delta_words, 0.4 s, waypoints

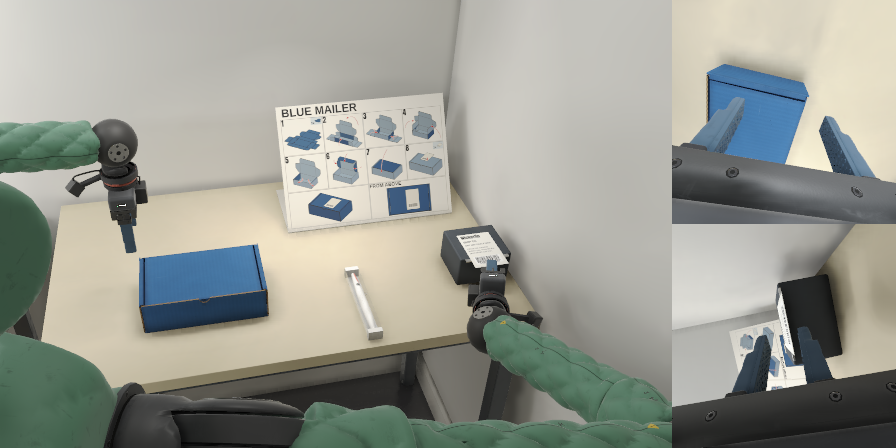R 340 943 1119, 20 16 97, 4 98 -17, 30. L -399 858 1127, 0 100 0, -22 0 97, 80. Base. Camera 1880, 1 59 81, 100 -2 0

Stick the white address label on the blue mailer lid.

R right 7 down 10 away 37 L right 1 down 1 away 1 tipaway 0 close 57 B500500500
